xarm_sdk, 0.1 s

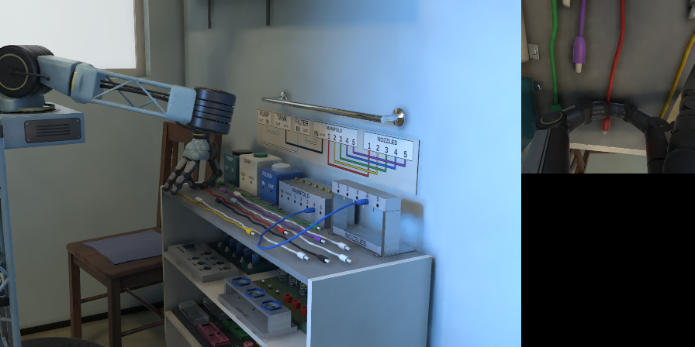R 635 133 3, -1 0 -100, -100 -4 1, 0, tips 0 -11 157, 30 121 160, 0 7 159, -30 120 161. Camera -273 -1701 491, 52 83 -21, 85 -53 0
arm.set_servo_cartesian([634.9, 133.1, 3.2, 179.3, 0.0, -87.8])
arm.set_gripper_position(0)
arm.move_thumb(0.0, -11.4, 157.3)
arm.move_index(30.3, 120.9, 160.3)
arm.move_middle(0.0, 6.8, 159.3)
arm.move_ring(-30.3, 120.4, 160.7)

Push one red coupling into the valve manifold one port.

arm.set_servo_cartesian([635.0, 133.1, 10.6, 179.3, 0.0, -87.8])
arm.set_gripper_position(3)
arm.move_thumb(0.0, 5.6, 145.1)
arm.move_index(30.3, 113.1, 166.2)
arm.move_middle(0.0, -19.6, 139.4)
arm.move_ring(-30.3, 112.6, 166.5)
